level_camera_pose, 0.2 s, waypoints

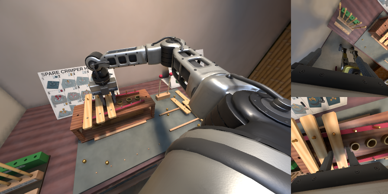R -190 346 374, 0 100 0, 92 0 39, 42. L -440 66 -63, 0 100 0, 70 0 72, 110. Base. Head -46 40. Camera 520, 0 64 76, 100 0 0
R453586343500600500592500539042 L390517234500600500570500572110 B500500500 E500500

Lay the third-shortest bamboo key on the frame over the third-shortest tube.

R454580343500600500592500539048
